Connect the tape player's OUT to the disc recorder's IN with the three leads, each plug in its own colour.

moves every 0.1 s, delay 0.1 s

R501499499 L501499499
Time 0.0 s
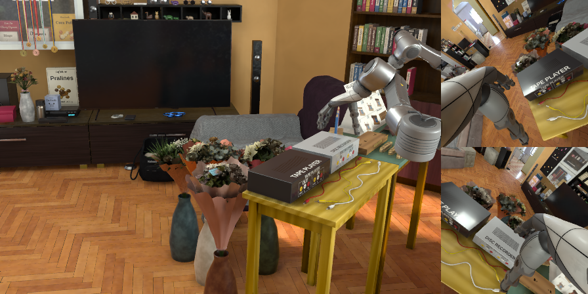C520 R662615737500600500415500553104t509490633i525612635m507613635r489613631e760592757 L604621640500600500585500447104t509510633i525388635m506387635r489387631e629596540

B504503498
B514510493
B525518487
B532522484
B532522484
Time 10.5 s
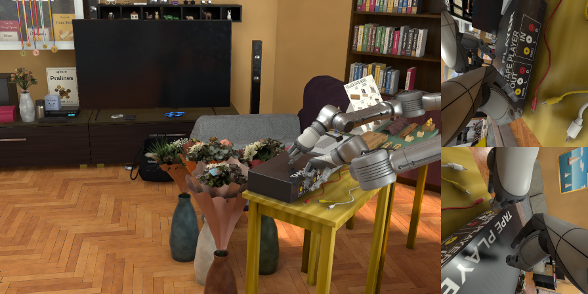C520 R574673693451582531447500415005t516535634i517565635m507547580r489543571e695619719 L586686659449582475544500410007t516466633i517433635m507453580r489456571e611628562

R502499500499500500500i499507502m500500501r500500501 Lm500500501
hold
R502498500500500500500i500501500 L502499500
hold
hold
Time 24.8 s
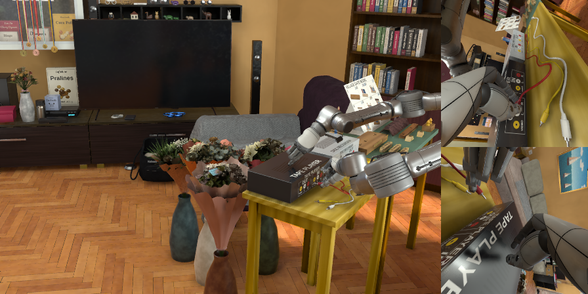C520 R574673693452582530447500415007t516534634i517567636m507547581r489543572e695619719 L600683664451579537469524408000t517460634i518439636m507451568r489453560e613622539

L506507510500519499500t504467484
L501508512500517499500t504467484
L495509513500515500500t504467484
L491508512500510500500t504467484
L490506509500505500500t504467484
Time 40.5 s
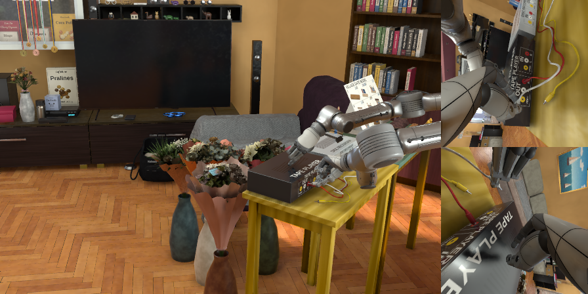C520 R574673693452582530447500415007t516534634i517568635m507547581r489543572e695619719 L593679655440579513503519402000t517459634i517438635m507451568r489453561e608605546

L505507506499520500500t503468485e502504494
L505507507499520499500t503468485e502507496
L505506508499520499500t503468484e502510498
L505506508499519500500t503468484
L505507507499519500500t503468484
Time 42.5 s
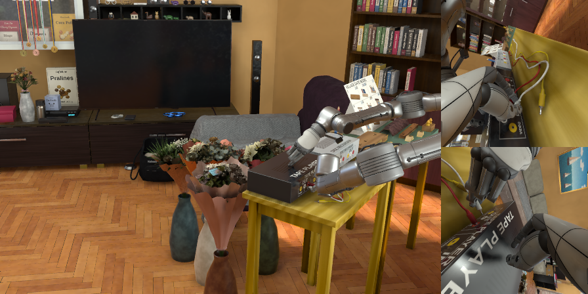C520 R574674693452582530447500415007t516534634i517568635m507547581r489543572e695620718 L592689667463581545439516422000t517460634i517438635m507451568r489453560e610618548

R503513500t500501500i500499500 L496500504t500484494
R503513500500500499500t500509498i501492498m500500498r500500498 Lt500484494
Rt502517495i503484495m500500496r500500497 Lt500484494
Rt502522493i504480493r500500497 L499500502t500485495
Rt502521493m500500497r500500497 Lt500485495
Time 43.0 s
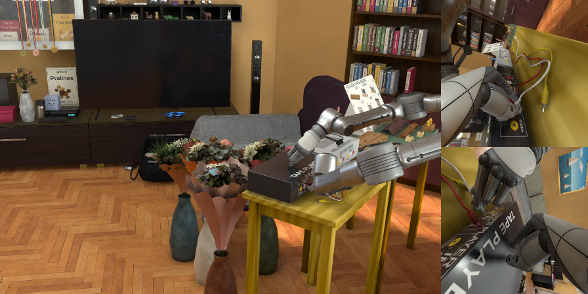C520 R574675692450581531447500415006t516533634i517565635m507547579r489543570e695621718 L591689669463581545441516421000t517460634i517438635m507451568r489453560e610619550

Rt499498501i497513504m500500502r500500502 L498499502t500483494i503518493
Rt499495502i497517506m500500504 L495499503t501479492i504521491
Rt499495502 L492500505t501476490i505525489
Rt499497501i498509502 L491500506t501473488i505528487
Ri498510503 L493499506500500501500t502470486i505530484
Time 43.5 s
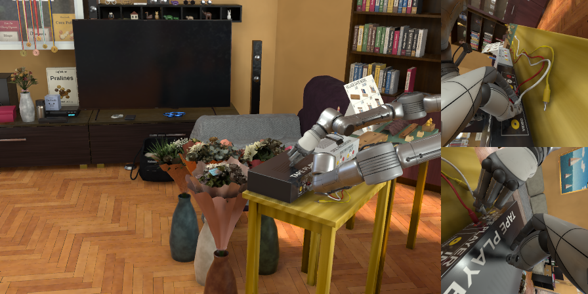C520 R574675692450581531447501415004t516534634i518560634m507547580r489543571e695621718 L589690669463581545441516421000t517460634i518438635m507451568r489453560e610619552

Ri498510503 Lt503467484i507533482
Ri498510503 Lt502468485
R502513501i498511503 Lt503468484
Ri498512502 Lt502468484
R502510500 L498499502t503466483i507535481
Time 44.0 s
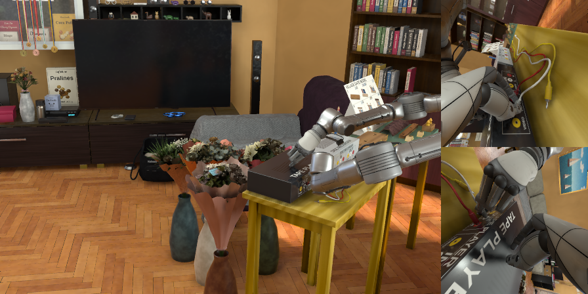C520 R574675692450581531448500415006t516533634i517563635m507547581r489543571e695621718 L588689670463581545440516421000t517459634i517438635m507451568r489453560e610619553

R502509500i498513502 Lt503465483
Rt500500501i498512502 Lt503465483
R501500500500500500500 L501500501500500500500t503465482i507535480
Ri498510502 Lt503465482
Ri499505501 Lt503465482
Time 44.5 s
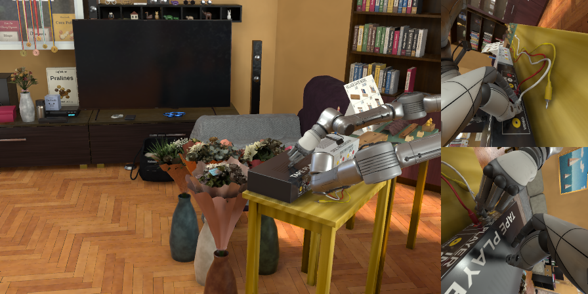C520 R574675692450581531448500415010t516534635i516572636m507547581r489543571e695621718 L589689670463581545440516421000t517459634i518438635m507451568r489453560e610619552

Ri500501500 L500499500t503465483
Rt500500499i500498500 Lt503465483
Ri500496499 L500499501t503465483
R502501500t500501499i500495499 Lt503465482
R502502501499500499500i501494499 Lt503467484i507534481
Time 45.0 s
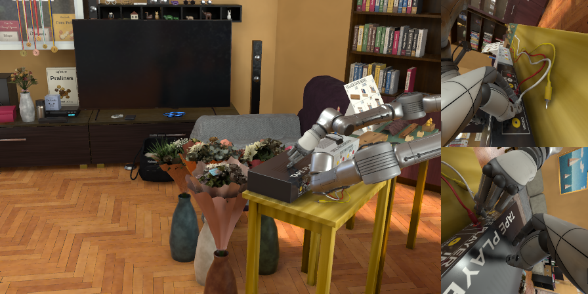C520 R574675692450581531448500415011t516533634i515574637m507547581r489543571e696621718 L588690670463581545440516421000t517459634i518438635m507451568r489453560e609619552

R502500502i501493499 L499499502t501483494i503517493
R502496503i501492499 Lt500501500i501500500
R501494503500501499500i501493499 Li500499500
Ri500498499
L502493498t500500499i499500500
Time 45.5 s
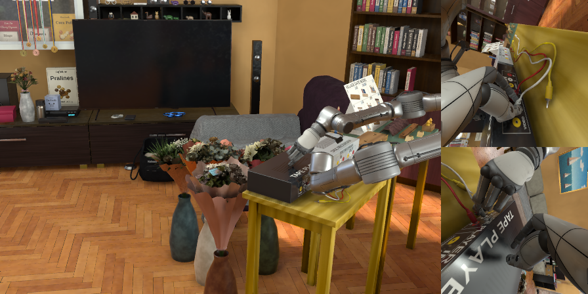C520 R574673693451582530447500415006t516534634i517566636m507547581r489543571e695620719 L588689671463581545440516421002t517462634i518436636m507451568r489453560e609619552

Ri500502500 L506483494499499501500t500501500i500499500
L510477490498495502500t499503500i499497500
L515478489496489502500t500502501i500499500m500502503r500502504
L517485489495485502500t499505500i499496500m500501503r500503507
L517493490495483502500t499505500i499496500m499500506r500503507
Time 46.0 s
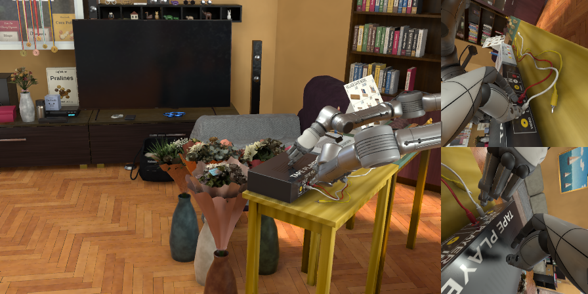C520 R574673693452582530447500415006t516534634i517567635m507547581r489543571e695619719 L592681666456582537449512415004t516464634i517434636m508452569r489455562e607606550

L517503489495482502500m499500504r500501506
L517511488494482503500m500503505r500500505
L515516489494485503500m500502505
L512516491495488502500m500500506
L508511494497492501500r500500501
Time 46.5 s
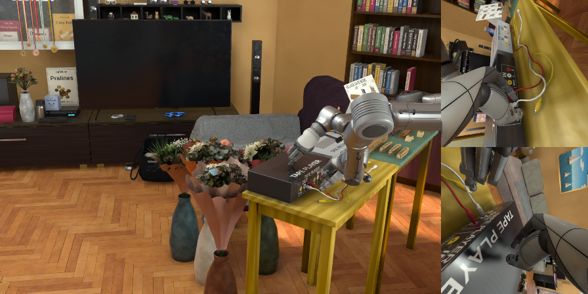C520 R574673693452582530447500415006t516534634i517567635m507547581r489543571e695619719 L599685659445582515477502403010t515468634i516430636m507454577r489456570e605588561

L504504498m500499502
Lm500500501
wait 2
L502499500
L501499499
L496499492
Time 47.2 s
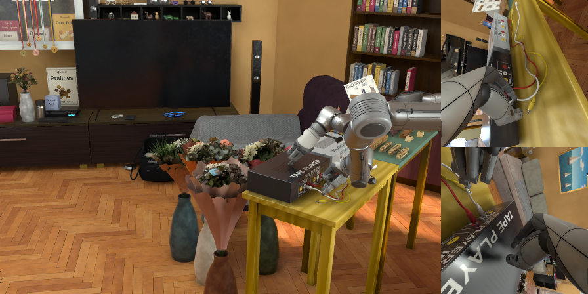C520 R574673693452582530447500415006t516534634i517567635m507547581r489543571e695619719 L600687658444582511482500402010t515468634i516430636m507453580r489456571e605589564

L491502487
L491510487
L495517492e500514498
L502515502e499512510
L509509511e499509516
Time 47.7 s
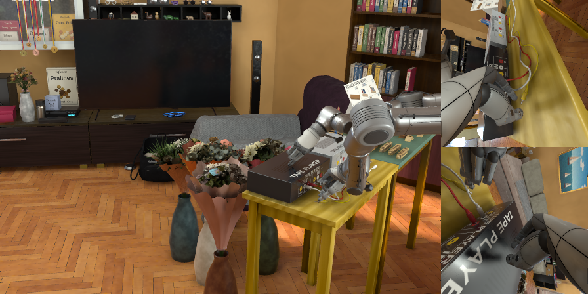C520 R574673693452582530447500415006t516534634i517567635m507547581r489543571e695620719 L597693653444582511482500402010t515468634i516430636m507453580r489456571e605592559

L511505514e499510517
L510505511
L506506506
L503506502
L502505500
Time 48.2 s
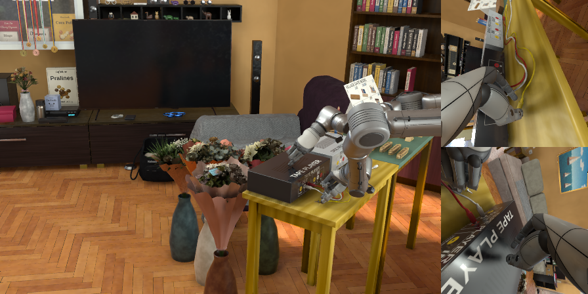C520 R574673693452582530447500415006t516534634i517567635m507547581r489543571e695620719 L600697659444582511482500402010t515468634i516430636m507453580r489456571e605596565

hold
hold
Lt500499500i500503500
Lt501496500i501505500
Li501506500
Lt501496500i501507499
